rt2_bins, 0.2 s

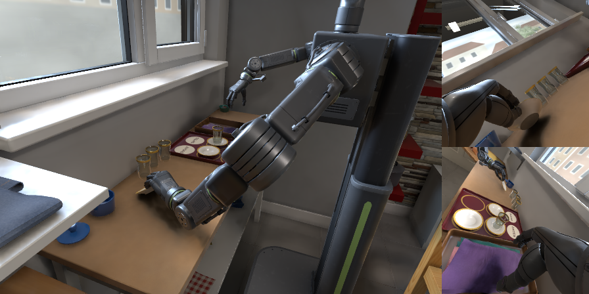R 436 -331 152, 0 0 -100, 57 82 0, 70, tips 13 -2 105, 20 80 106, 6 81 105, -8 34 55, -18 33 50. L 494 291 53, 69 -38 -62, -55 29 -79, 0, tips 14 -40 101, 18 -49 106, 4 -48 105, -10 -49 102, -23 -46 92. Base. Camera 107 874 514, 28 -86 -43, -94 -34 5

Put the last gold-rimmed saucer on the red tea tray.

0 128 128 128 128 128 128 35 128 128 128 128 128 128 128 128 128 128 128 128 128 128 128 125 124 129 128 127 127 255 128 128 128 128 128 128 128 128 128 128 128 128 128 128 128 128 128 128
